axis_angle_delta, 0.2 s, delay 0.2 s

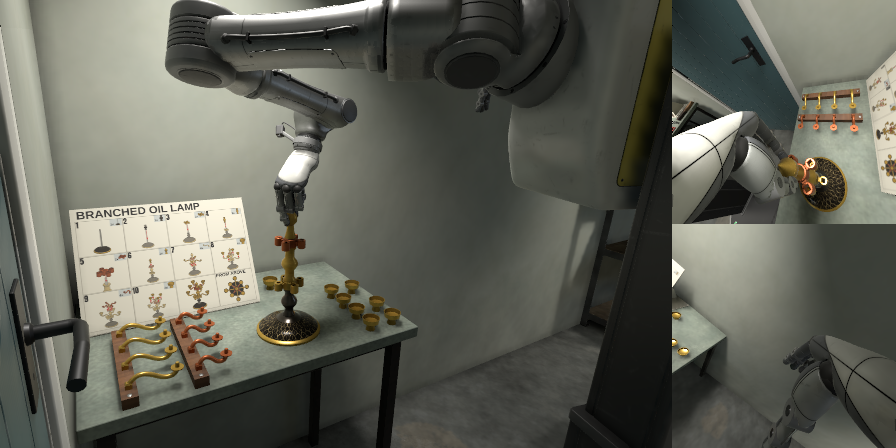R 585 -205 547, 0 -6 -100, 96 28 -2, 104, tips 9 -10 133, 25 112 135, 7 113 135, -11 113 131. L 496 383 289, 19 -8 -98, 78 -59 20, 15, tips 15 -29 134, 16 -70 136, 7 -48 67, -11 -47 60. Base. Camera -397 569 543, 91 -30 -28, -30 -95 5

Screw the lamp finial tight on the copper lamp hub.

right position: 0.0 0.0 0.0; ring: 0.0 0.0 0.0
left position: 0.0 0.0 0.0; rotation: 0.00 0.01 1.00 10.5; gripper: 1.7; thumb: 0.0 0.2 0.0; index: 0.0 -0.3 0.0; middle: 0.0 0.0 0.0; ring: 0.0 0.1 0.0
base: 0.0 0.0 0.0
